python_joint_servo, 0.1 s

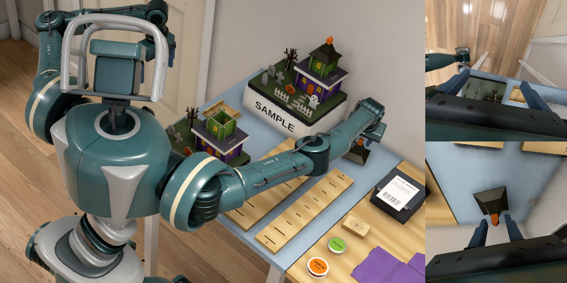R joints 90 28 -106 26 -69 58 -14, 715 -377 58, 42 7 -91, -15 99 1, 38. L joints 93 50 -79 104 95 -102 136, 449 229 162, 0 0 -100, 99 -14 0, 110. Torso joints 329. Base. Camera -681 -666 1320, 61 36 -71, 58 -81 9
right.servo_j([1.565, 0.493, -1.859, 0.462, -1.203, 1.014, -0.237])
right.gripper.move(0.038)
left.servo_j([1.630, 0.879, -1.387, 1.812, 1.665, -1.784, 2.379])
left.gripper.move(0.110)
torso.move(0.329)
base.move(0.000, 0.000, 0.000)

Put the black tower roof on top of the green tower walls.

right.servo_j([1.562, 0.495, -1.860, 0.467, -1.204, 1.008, -0.233])
